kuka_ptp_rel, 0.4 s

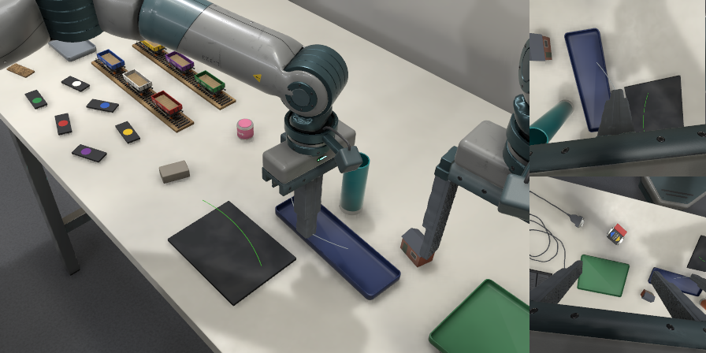R joints 121 57 -107 98 108 -98 39, 579 -395 245, 0 0 -100, 0 100 0, 128. L joints 100 -1 -105 74 -75 77 -26, 625 -116 72, -2 -3 -100, -99 14 1, 0. Torso joints 609. Camera 166 -479 737, 52 50 -69, 69 -72 -1

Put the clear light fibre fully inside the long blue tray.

R: PTP_REL {A1 0.04, A2 -0.04, A3 0.01, A4 0.07, A5 0.01, A6 -0.02, A7 0.11}
L: PTP_REL {A1 -2.44, A2 -4.95, A3 0.00, A4 -11.05, A5 0.26, A6 0.91, A7 -2.56}
